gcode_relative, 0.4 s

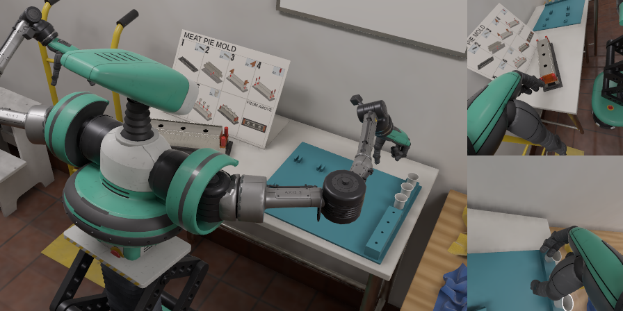R 630 -434 108, -2 0 -100, 84 -54 -2, 49, tips 15 15 124, 24 79 125, 7 79 125, -10 40 66, -21 39 59. L 245 461 229, -19 -15 -97, -62 78 0, 96, tips 15 12 123, 21 -106 124, 4 -106 125, -13 -107 122, -28 -104 102. Base. Camera -648 -762 1105, 64 44 -63, 58 -82 2

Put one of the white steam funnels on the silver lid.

T1 G91 G1 X22.2 Y-68.0 Z-11.6 A0.2 B-0.2 C-6.5 S49.7
